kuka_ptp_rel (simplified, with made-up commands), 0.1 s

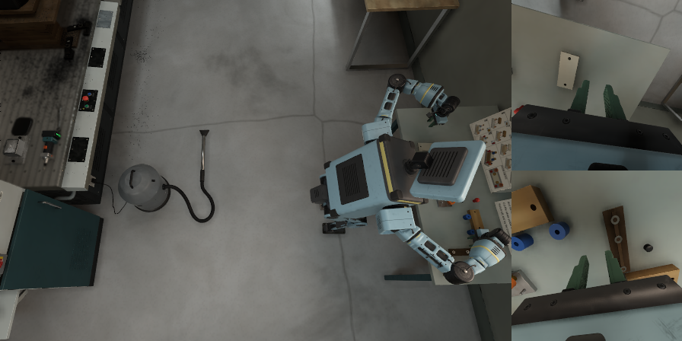R joints 131 54 -103 92 96 -85 39, 549 -346 74, -1 1 -100, -5 -100 -1, 30. L joints 141 71 -95 114 -78 100 44, 442 368 168, 0 0 -100, 0 100 0, 27. Torso joints 361. Base. Camera -640 -495 1793, -1 35 -94, 100 -4 -2

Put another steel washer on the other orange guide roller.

R: PTP_REL {A1 -0.01, A2 0.88, A3 -1.54, A4 -1.72, A5 0.40, A6 1.38, A7 -3.38}
L: PTP_REL {A1 -0.06, A2 0.02, A3 -0.04, A4 0.01, A5 -0.04, A6 -0.06, A7 -0.02}
